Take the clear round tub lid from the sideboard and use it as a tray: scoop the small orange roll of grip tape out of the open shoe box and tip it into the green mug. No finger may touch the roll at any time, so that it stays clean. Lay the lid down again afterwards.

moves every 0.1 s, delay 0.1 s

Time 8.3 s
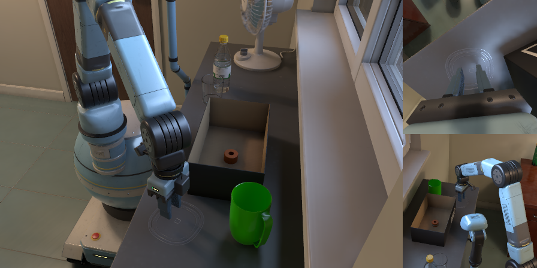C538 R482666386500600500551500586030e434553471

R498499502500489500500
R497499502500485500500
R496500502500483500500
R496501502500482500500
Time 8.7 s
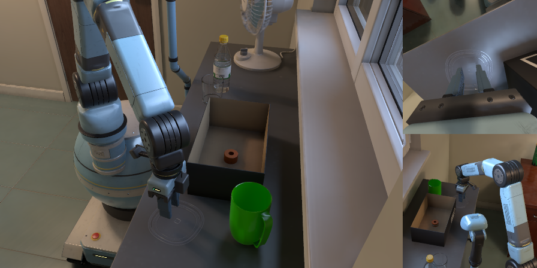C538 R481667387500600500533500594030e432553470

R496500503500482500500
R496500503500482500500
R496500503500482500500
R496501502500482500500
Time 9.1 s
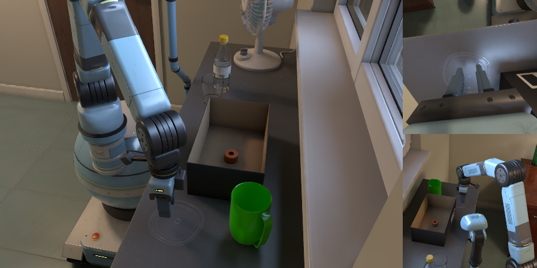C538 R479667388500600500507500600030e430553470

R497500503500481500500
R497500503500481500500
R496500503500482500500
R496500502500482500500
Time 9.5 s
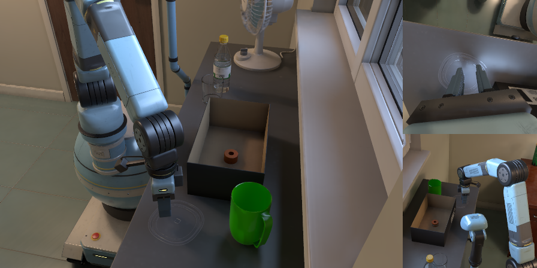C538 R478668389500600500479500598030e427552469

R496500503500482500500
R496500503500482500500
R496500503500482499500
R496500502500482500500
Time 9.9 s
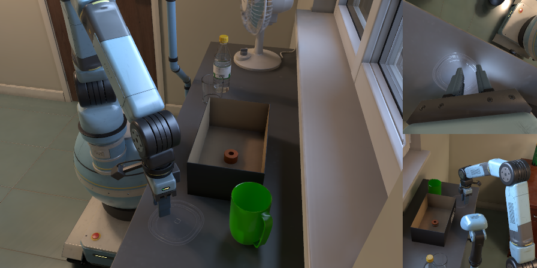C538 R476669390500600500454500589030e424552469

R496500502500482500500
R497501503500482500500
R496500503500482500500
R496500503500482500500e497499501
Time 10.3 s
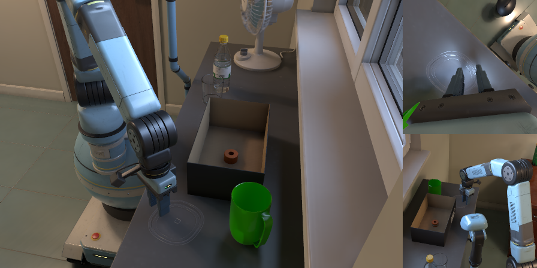C538 R475670391500600500432500573030e422552469

R496500502500482500500
R497500502500484500500
R497500502500488500500
R499499502500493500500
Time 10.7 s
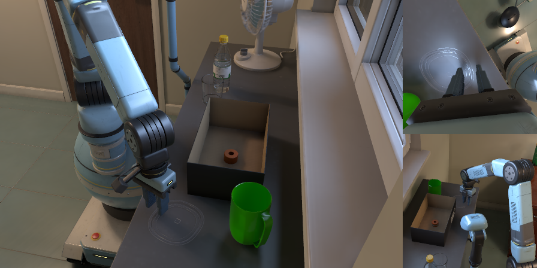C538 R473670391500600500417500555030e420551469

hold
hold
hold
R501501501
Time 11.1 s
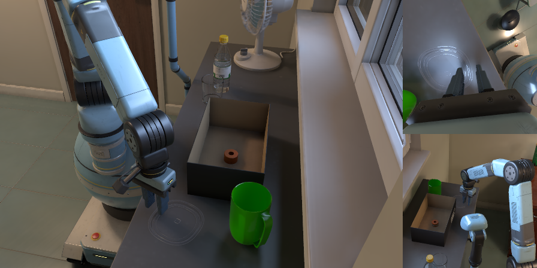C538 R473670391500600500415500553030e420551469

R502503501
R501504501
R500504501
R500504501
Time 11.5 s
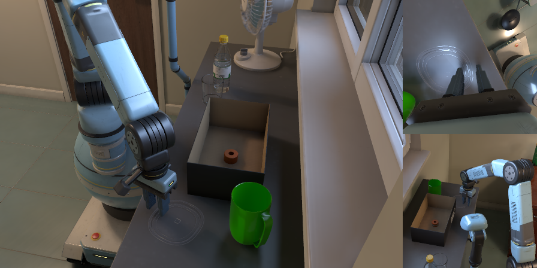C538 R473672392500600500416500554030e421552468

R500504501
R500504501
R500505500
R500505500
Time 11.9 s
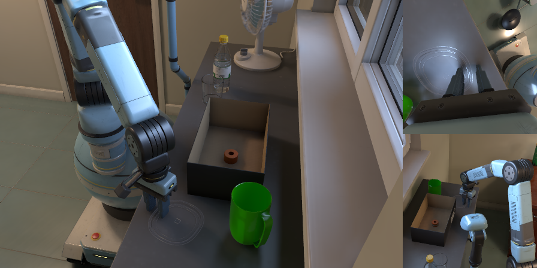C538 R473674392500600500416500554030e421552467

R500499500
hold
hold
hold
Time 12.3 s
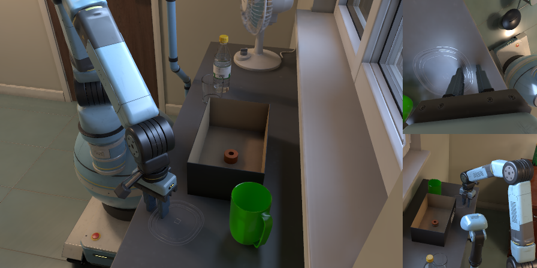C538 R473674392500600500416500554030e421552467

R500499501
hold
R500499500499500499490
R501498500498499497500
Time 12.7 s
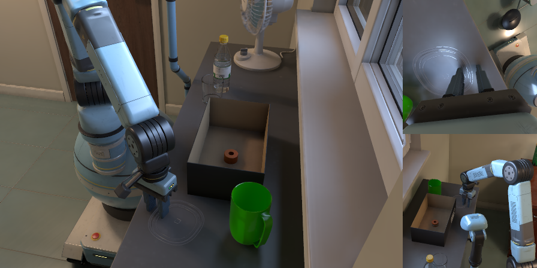C538 R473674392500600500416500554030e421552467

R501498499497500495500
R502498499496500494500
R501499500496500495500
R501499500497500497500
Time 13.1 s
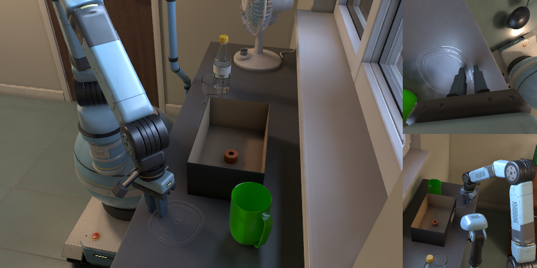C538 R474674391508600495416509553020e418551469

R500499500
hold
R500499501500500500480
hold
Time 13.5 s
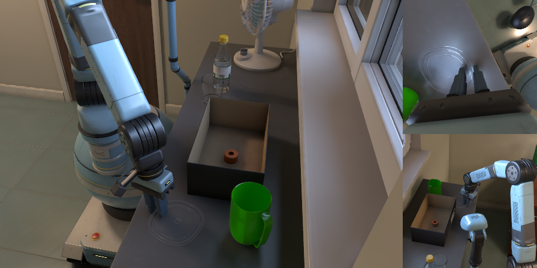C538 R474674391509599494416511553020e418551469

hold
hold
hold
hold
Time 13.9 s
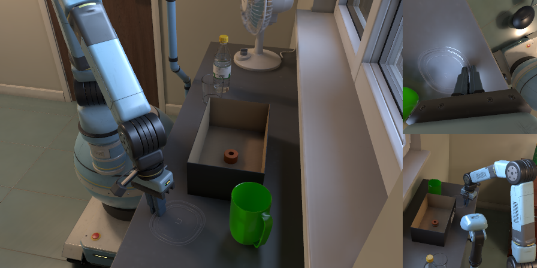C538 R474674391509599493416511553008e418551470

hold
hold
hold
hold
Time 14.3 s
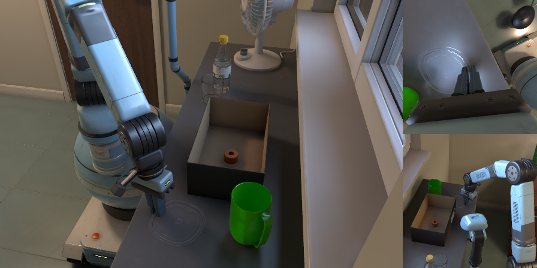C538 R474674391509599493416511553008e418551470

hold
R500500501
hold
R500500501501500500500
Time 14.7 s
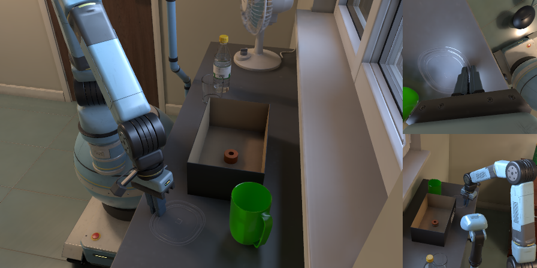C538 R474674391509599493416511553008e418551470

hold
hold
R500486501502500502500
R499471501503500505500
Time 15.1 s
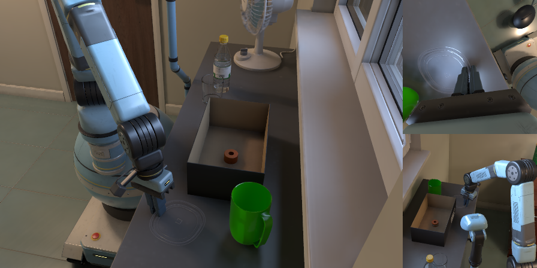C538 R474672391509599495416510553008e417550470

R499458502503500506500
R500453503503502506500
R503452508502508503500
R506455512500514499500
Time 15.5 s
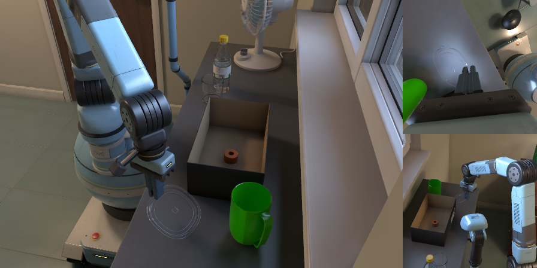C538 R474654393502600498418503557005e417547477

R509457515498517497500
R511458515497518497500
R512460515496518497500
R513463517496518497500
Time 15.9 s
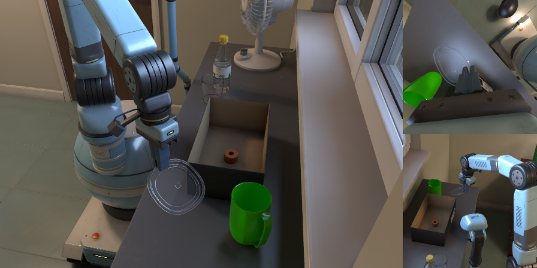C538 R478637399505600493436509576005e416542490

R518470526496518497500
R522479535496517497500
R524491542496515498500
R525500546497513498500
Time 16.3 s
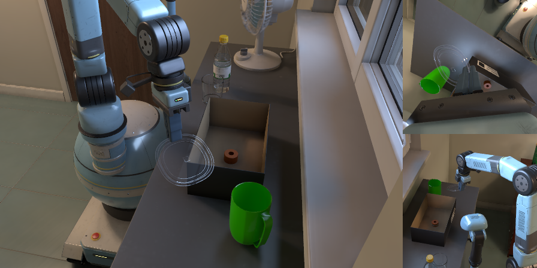C538 R487628413506599485457516589005e415539503

R526504548497512498500
R525505548497511499500
R525506547497511499500
R526507547497512499500
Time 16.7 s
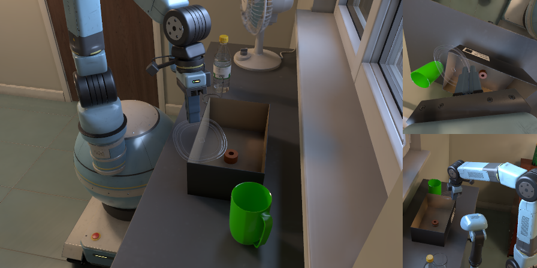C538 R498630433505598480473521594005e414538513

R527507547497512499500
R527506547497512499500
R526506546497512499500
R527507546497512500500
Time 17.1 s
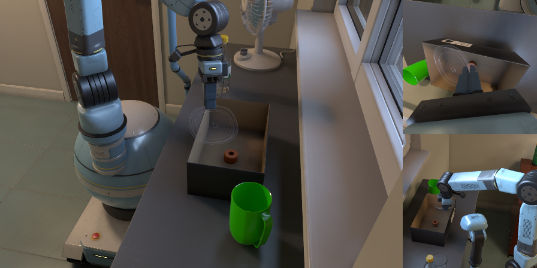C538 R509634452502597474491526596005e415538516

R528507546497512500500
R528507546497512500500
R528507545497512500500
R527507543497512500500
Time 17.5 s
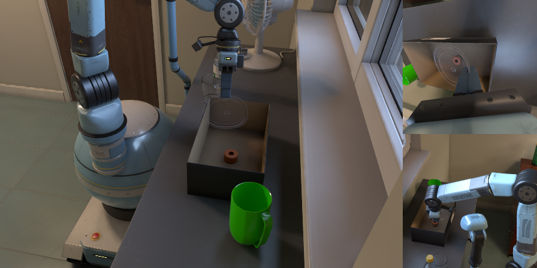C538 R521637472497595469508531595005e422539513

R523505536498510500500
R517504527498507500500
R509502515499504500500
hold
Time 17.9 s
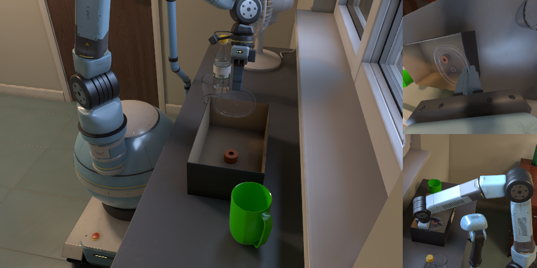C538 R528639484493594467518534592005e430541509

hold
hold
R500499500
R501502500
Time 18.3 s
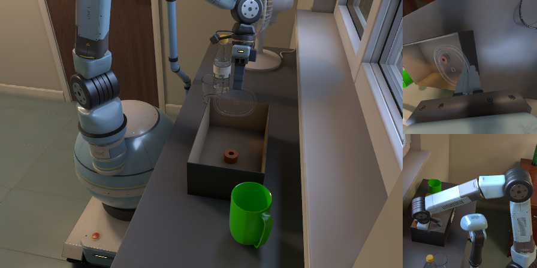C538 R528639484493594467518534592005e430541509

R502507501
R503512502
R503513503500499500500
R503509502
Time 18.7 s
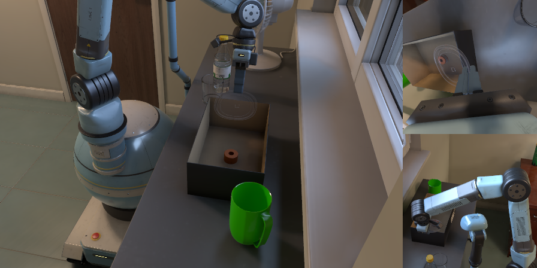C538 R529644484493594467518534592005e432542507

R501504502
R501503501501500500510
R500502500501500500508
hold
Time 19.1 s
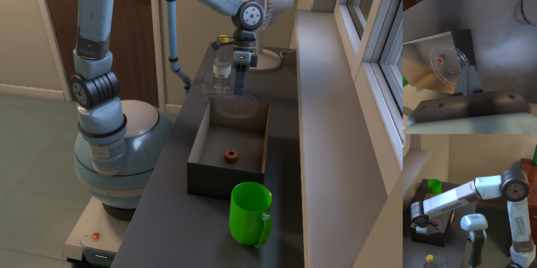C538 R530645484493594466518534592012e433542507

hold
R500499501
hold
R500499501500500500487
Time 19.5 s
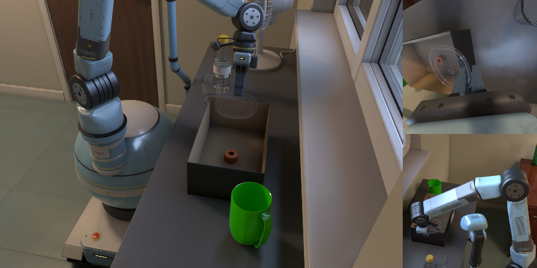C538 R529645484493594467518534592013e433542507

hold
hold
hold
hold
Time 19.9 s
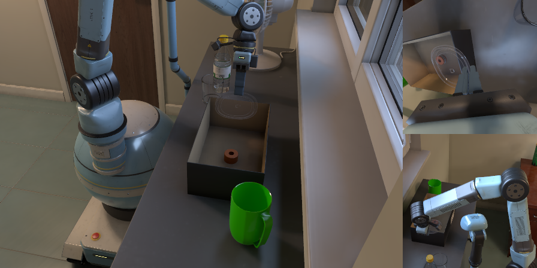C538 R529645484493594466518534592005e433542507

hold
R500490497506500499500
R500480493511500498500
R498474487515501497500
R497477483517501496500
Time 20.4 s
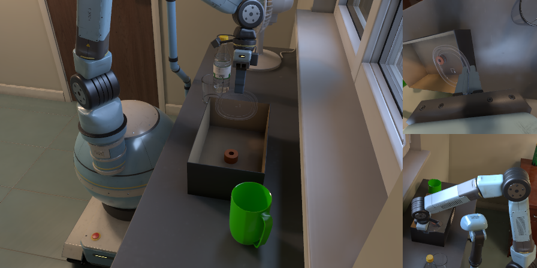C538 R529640482495597476518524595005e429541507

R496487476518500496500
R496499471518500496500
R496505468519500496500
R495506467519500496500
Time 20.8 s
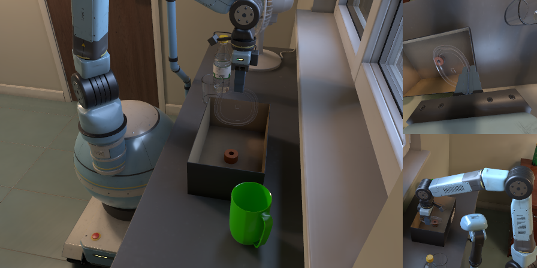C538 R528636472500600503520497598005e427542500

R494507466518500496500
R495509469517500497500e506510468
R497513482512500498500
R500518497506500499500
